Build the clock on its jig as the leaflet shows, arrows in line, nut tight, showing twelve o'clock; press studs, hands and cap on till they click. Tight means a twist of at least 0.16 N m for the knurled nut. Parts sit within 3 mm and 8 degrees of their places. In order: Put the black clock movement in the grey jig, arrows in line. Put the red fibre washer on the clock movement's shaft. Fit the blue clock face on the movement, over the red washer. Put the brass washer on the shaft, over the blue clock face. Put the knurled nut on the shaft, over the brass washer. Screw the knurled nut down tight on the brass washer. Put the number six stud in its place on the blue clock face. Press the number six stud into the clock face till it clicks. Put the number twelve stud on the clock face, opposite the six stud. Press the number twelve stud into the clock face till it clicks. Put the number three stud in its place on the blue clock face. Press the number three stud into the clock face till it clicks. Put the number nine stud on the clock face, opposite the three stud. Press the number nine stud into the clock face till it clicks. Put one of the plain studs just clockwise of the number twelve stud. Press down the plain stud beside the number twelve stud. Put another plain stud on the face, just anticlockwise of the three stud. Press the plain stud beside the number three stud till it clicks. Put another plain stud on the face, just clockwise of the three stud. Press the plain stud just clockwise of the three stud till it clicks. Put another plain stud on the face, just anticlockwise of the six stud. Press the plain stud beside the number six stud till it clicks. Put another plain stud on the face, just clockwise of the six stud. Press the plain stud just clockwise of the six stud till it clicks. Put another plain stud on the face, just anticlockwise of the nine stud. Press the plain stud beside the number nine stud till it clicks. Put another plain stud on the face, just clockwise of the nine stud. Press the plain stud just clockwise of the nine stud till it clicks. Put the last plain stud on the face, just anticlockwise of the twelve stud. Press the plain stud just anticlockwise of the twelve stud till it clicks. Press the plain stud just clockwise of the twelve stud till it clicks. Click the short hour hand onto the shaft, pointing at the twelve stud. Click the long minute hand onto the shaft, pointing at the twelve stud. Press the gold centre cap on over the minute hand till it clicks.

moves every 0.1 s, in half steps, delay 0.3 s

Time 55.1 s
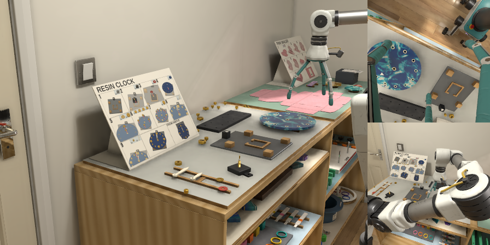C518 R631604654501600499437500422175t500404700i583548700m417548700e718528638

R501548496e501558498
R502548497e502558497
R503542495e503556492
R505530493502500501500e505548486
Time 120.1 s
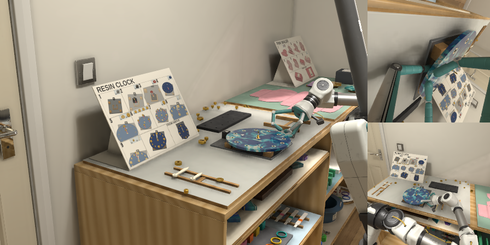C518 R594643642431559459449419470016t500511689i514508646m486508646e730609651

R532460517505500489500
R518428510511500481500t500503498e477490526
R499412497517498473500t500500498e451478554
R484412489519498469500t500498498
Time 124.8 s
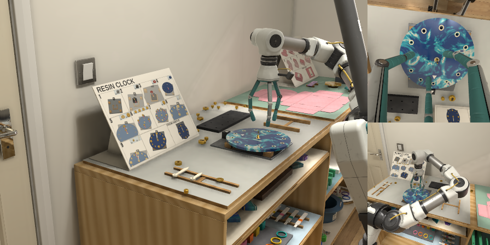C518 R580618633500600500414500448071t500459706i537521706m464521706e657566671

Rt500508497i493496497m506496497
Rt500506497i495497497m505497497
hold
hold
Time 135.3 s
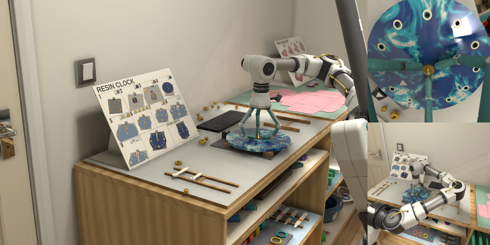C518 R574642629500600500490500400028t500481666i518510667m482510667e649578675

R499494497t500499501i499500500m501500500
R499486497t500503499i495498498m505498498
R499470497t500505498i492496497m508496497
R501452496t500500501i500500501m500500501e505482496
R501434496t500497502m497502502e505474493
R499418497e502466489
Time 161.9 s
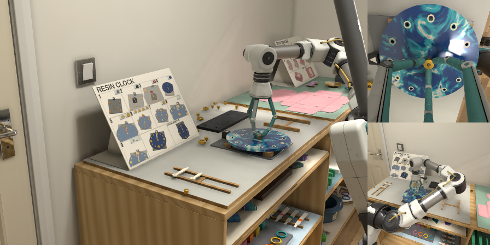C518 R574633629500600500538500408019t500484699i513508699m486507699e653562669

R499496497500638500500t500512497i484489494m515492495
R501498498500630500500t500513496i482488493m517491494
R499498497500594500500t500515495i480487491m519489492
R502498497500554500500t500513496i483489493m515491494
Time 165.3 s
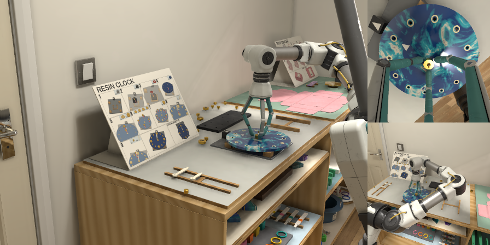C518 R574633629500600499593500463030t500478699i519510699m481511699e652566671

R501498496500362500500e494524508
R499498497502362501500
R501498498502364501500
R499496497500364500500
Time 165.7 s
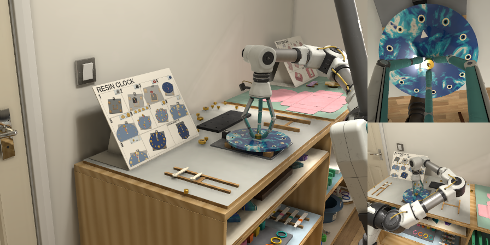C518 R574633629500600499592500539030t500478699i519510699m481511699e650570672

R499498497500362500500e493526507
R499498497500362500500
R501498496500362500500
R502498497500362500500e494524505
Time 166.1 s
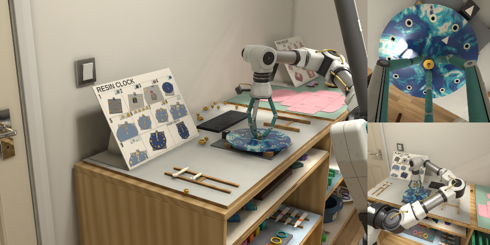C518 R574633629500600500540500592030t500478699i519511699m481511699e649574673

R501498498501362498500
R499498497502362501500
R499498497502362501500e498522506
R499498497500362500500
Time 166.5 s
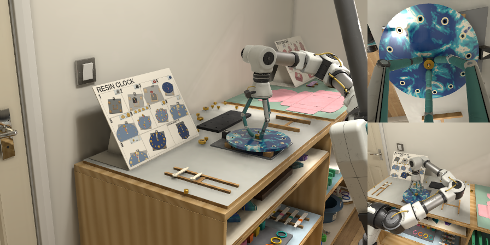C518 R574633629500600500464500593030t500478699i519511699m481511699e648577674

R499498497501362498500
R501498496501362498500e497520505
R501498496500386500500
R502496497500426500500
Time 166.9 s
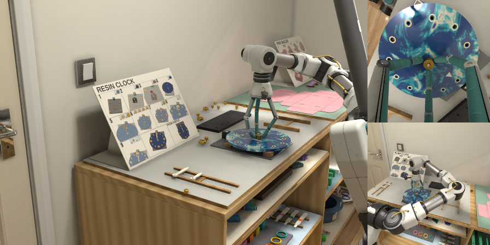C518 R574633629500600500409500542030t500478699i519511699m481511699e647580675

hold
hold
R499498497
hold
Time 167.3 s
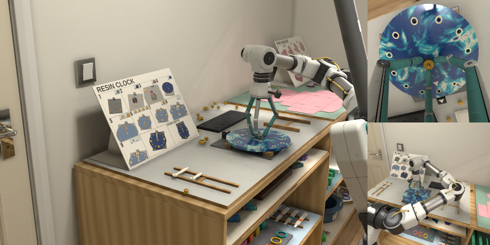C518 R574633629500600500401500484030t500478699i519511699m481511699e646583675

Rt500501500i498499500m502499500
Rt500503500i496498500m504498500
hold
Rt500503500i496498500m504498500
R499498497502508501500t500503500i496498500m504498500
R499498497500544500500t500503501i501500500m499500500
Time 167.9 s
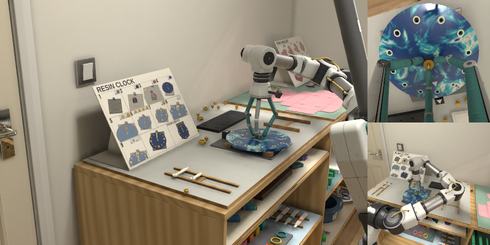C518 R574633629500600500402500482027t500480699i517510699m483510699e645583675

R499498497500584500500t500503501i501500500m499500500
R499498497500616500500t500504498i492496497m507495497e508488498
R499498497500630500500t500510496i484491495m516490495
R501498496500636500500t500507497i487493496m512493496
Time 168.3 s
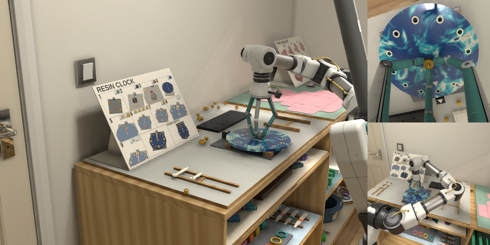C518 R574633629500600500401500488022t500483699i515508700m485509700e645583675

R501498496500638500500t500509497i486493495m512494496e511484498
R501498496500638500500t500510497i485492495m514493495
R499496497500638500500
R499496497500638500500e511480495
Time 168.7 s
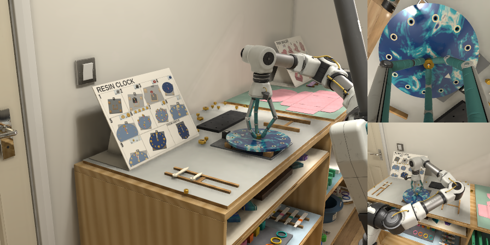C518 R574633629500600500415500553019t500484699i514507699m486507699e646580675

R499498497500638500500t500509497
R499498497500638500500
R499498497500638500500e514484497
R499498497500638500500
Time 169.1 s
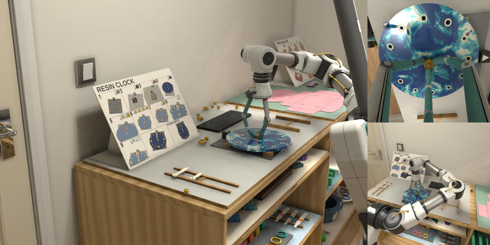C518 R574633629501600500476500597019t500484699i514507699m487507699e647577674

R499496497502638501500e513478495
R499498497502638501500
R499498497500638500500t500511497i483490493m516492494e516478494
R499498497500638500500t500512496i482489492m517492493
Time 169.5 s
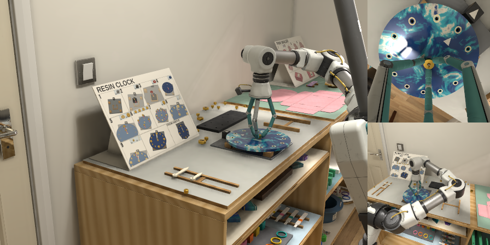C518 R574633629501600499550500586019t500484699i514507699m487507699e649574673

R501498498500638500500t500511496
R501498498500638500500e513478492
R501498498500638500500
R501496498500638500500
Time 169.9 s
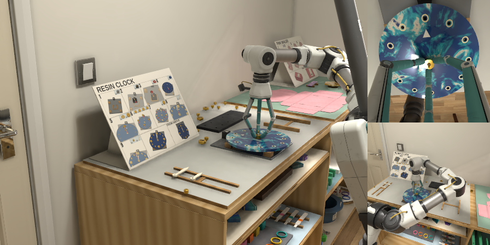C518 R574633629500600499596500527019t500484699i514507699m487507699e650569672

R501498498500638500500t500514495i480489491m519490492
R501498498500638500500e513478492
R501498498500638500500i479488491
R501496498500638500500
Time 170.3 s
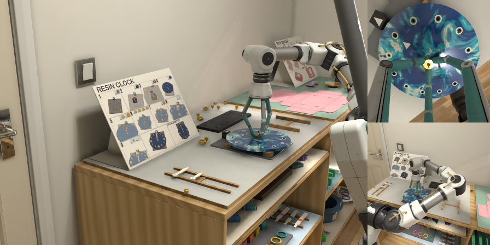C518 R573633629500600499588500452018t500484698i514507699m487507699e652565671

R501496498500638500500e507472486
R502498497500638500500
R502496497500638500500
R502498497500638500500
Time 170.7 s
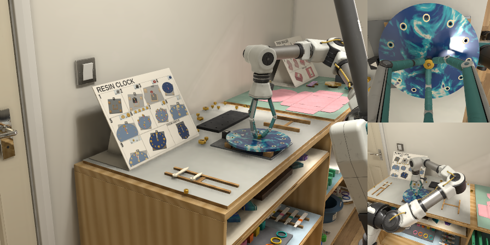C518 R573633629500600499529500404018t500484698i514507699m487507699e653561669

R502498497500632500500e507474486
R501496496500596500500
hold
hold
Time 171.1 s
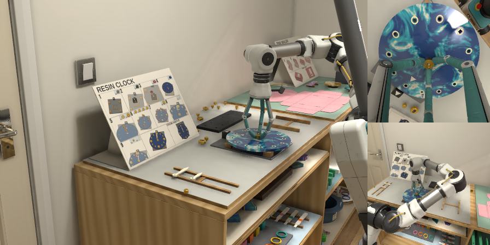C518 R573633629499600500454500411018t500484698i514507699m487507699e655557666

hold
hold
hold
Rt500507498i489493496m510495496
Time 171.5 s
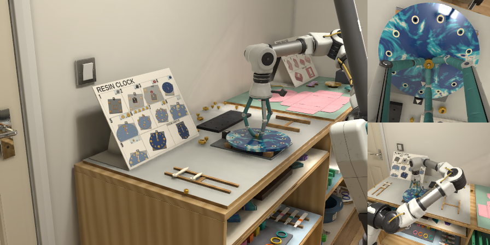C518 R573633629500600500422500437018t500484698i514507699m487507699e655554665

Rt500501500i500500501m500500501
Rt500499500i501501500m499500500
Rt500499500i501501500m499501500
Rt500498499i502501499m499501499
R501498498m499501500
Rt500498500m499501500
Rt500500501
Rt500500501i502501500m498502500
Rt500499500i502502500m498502500
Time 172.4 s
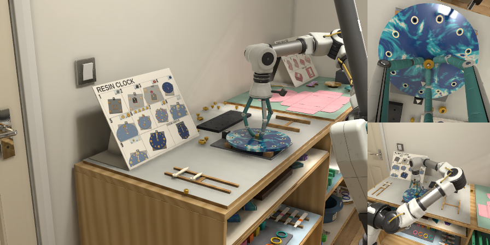C518 R573633629500600500422500437025t500481698i517508699m484508699e655553665

R499498497500478500500t500498500m498502500
R499498497500436500500
R499498497500398500500t500499501i500501501e495526514
R499498497502374501500
R501498496503366499500
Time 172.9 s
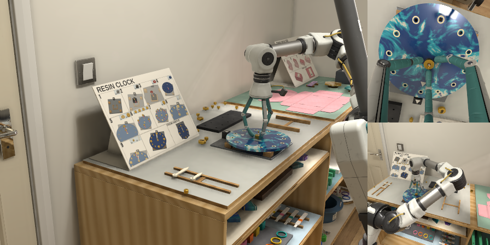C518 R574633629500600500426500433030t500479699i519510699m482511699e655554665

R501498496503364499500
R501498498501362498500e495534518
R501498498500362500500
R501496498500362500500
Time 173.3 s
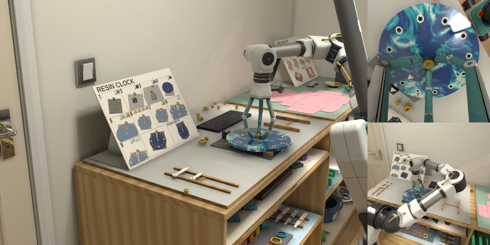C518 R573633629499600500484500401031t500478700i519511700m481511699e654558667

R499498497500362500500e495530514
R499498497500362500500
R499498497500362500500
R499496497502362501500e495528511
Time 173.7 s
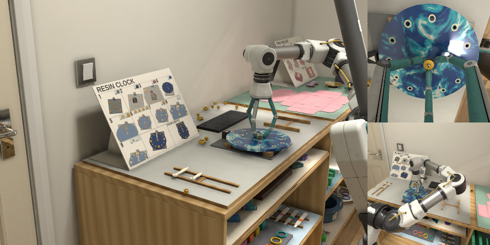C518 R574633629500600500558500418031t500478700i519511700m481511699e653563670

R499498497502362501500
R499498497502364501500
R501498496500364500500e492524509
R499498497500362500500
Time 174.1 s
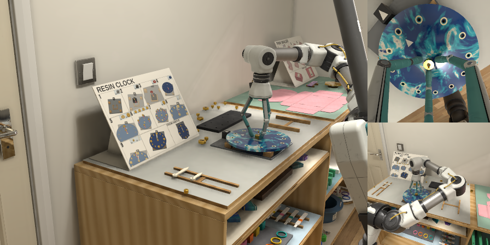C518 R573633629500600499598500482031t500478700i519511700m481511699e652567671

R499498497500362500500
R501498496500362500500
R499498497500362500500e496528509
R501498498502362501500
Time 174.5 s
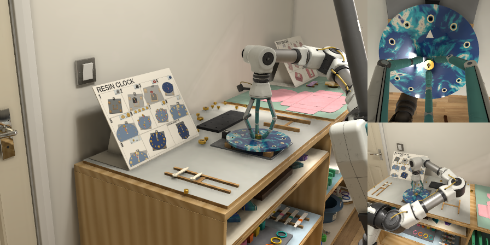C518 R573633629500600499583500555031t500478700i519511700m481511699e650571672

R501498498502362501500
R501498496502362501500e492522504
R501498496501362498500
R501496496501362498500
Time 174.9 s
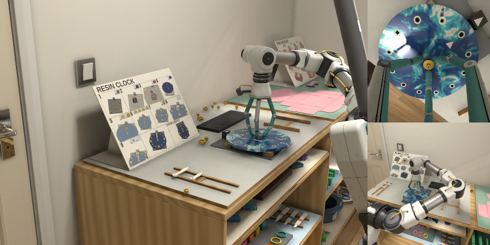C518 R573633629500600500521500598031t500478700i519511700m481511699e649575674

R499496497500362500500e494524505
R501498498500362500500
R501498498500362500500e499518504
R501498496500362500500
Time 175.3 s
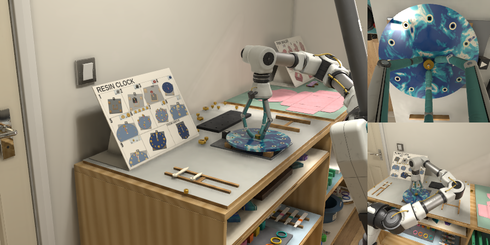C518 R574633629500600500447500585031t500478700i519511700m481511699e647578674

R499498497502362501500
R499498497502386501500
R499498497502428501500
R501496496501466498500
